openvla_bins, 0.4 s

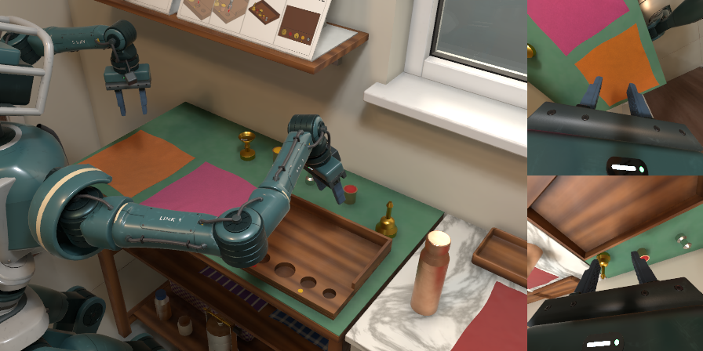R 155 37 1334, 32 63 70, -57 -46 68, 56. L -343 -174 1530, 2 80 60, -99 8 -8, 45. Base. Camera 983, -2 -80 -60

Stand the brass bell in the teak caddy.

195 131 132 144 153 123 104 122 128 128 128 113 116 103 128 128 128
